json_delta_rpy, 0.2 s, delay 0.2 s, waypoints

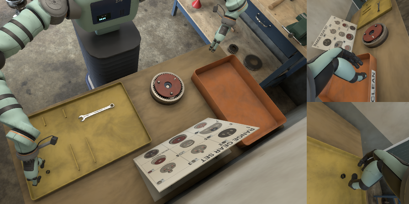R 612 -510 60, 0 1 -100, 86 -51 -1, 14, tips 14 21 90, 14 58 91, 5 36 62. L 431 386 168, 1 1 -100, -64 77 0, 20, tips 12 -23 104, 20 -55 106, 6 -56 105. Base. Camera 828 -257 890, -32 29 -90, 47 88 12

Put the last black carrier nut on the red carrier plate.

{"right": {"position": {"x": 0.0, "y": 0.9, "z": -5.1}, "rotation": {"roll": -0.7, "pitch": -0.1, "yaw": -0.2}, "thumb": {"thumb_x": 0.0, "thumb_y": 0.1, "thumb_z": 0.0}, "index": {"index_x": -0.9, "index_y": 0.3, "index_z": 0.2}, "middle": {"middle_x": 0.0, "middle_y": 0.0, "middle_z": 0.1}}, "left": {"position": {"x": -0.4, "y": 0.6, "z": 0.0}, "rotation": {"roll": 0.1, "pitch": 0.2, "yaw": -0.5}, "thumb": {"thumb_x": 0.3, "thumb_y": -0.8, "thumb_z": 0.0}, "index": {"index_x": -0.2, "index_y": -0.2, "index_z": 0.0}, "middle": {"middle_x": 0.0, "middle_y": -0.1, "middle_z": 0.0}}, "base": {"forward": 0.0, "left": 0.5, "turn_left": 0.0}}
